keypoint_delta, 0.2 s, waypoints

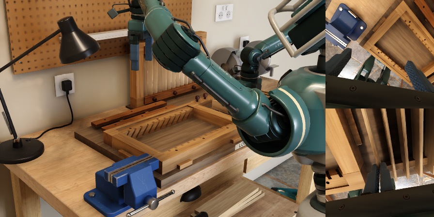R 324 526 1377, 0 100 0, 72 0 69, 5. L -54 274 1099, 0 100 0, 28 0 96, 110. Base. Camera 621, 1 36 93, 100 -2 0

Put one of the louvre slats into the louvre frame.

R490466491497500500490501493 L500500500 B500500500
